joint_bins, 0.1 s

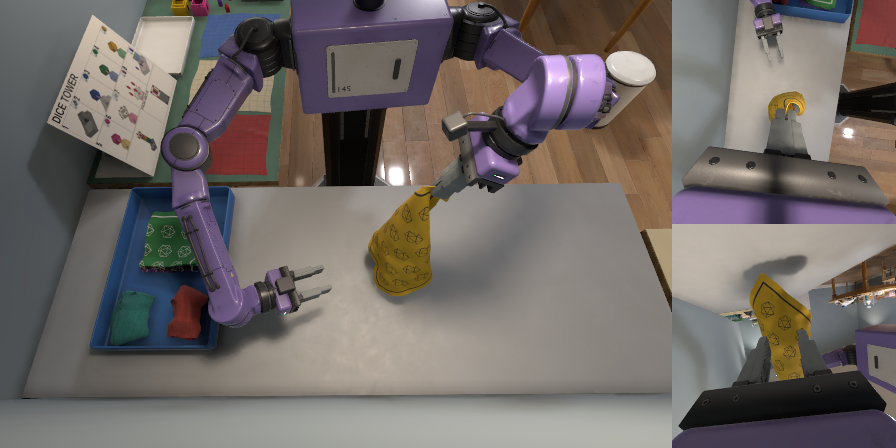R joints 80 40 74 57 20 -99 -82, 551 -154 949, -28 91 -31, -96 -29 0, 40. L joints 100 26 121 80 57 132 -84, 509 59 1261, 1 -40 -92, -99 12 -7, 2. Torso joints 779. Base. Camera 783 -132 1757, -42 3 -91, 9 100 -1

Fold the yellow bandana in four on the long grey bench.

128 128 128 128 128 128 128 108 128 128 128 128 128 128 128 1 128 128 128 128
